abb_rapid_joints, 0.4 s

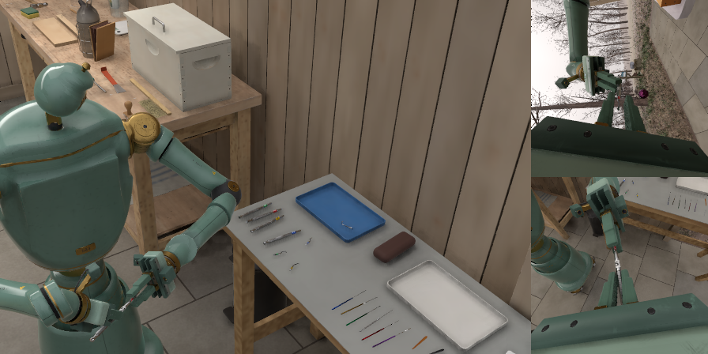R joints 90 20 -62 56 -108 115 -125, 588 -73 241, -23 64 -74, 84 51 18, 9. L joints 57 37 -65 107 5 -2 123, 552 -7 225, 51 -86 8, 33 12 -93, 18. Torso joints 286. Camera 1563 -346 1291, -67 47 -57, 56 83 2
T_ROB_R: MoveAbsJ [90.3,20.4,-62.2,56.0,-107.8,114.7,-125.1], vmax, fine, tool0;
T_ROB_R: g_MoveTo 9.2;
T_ROB_L: MoveAbsJ [57.4,37.5,-65.4,107.1,5.4,-2.3,123.3], vmax, fine, tool0;
T_ROB_L: g_MoveTo 17.8;
Set_torso [286.4];

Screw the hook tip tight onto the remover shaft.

T_ROB_R: g_MoveTo 0.0;
T_ROB_L: MoveAbsJ [57.0,37.5,-64.7,107.3,27.7,-2.6,141.8], vmax, fine, tool0;
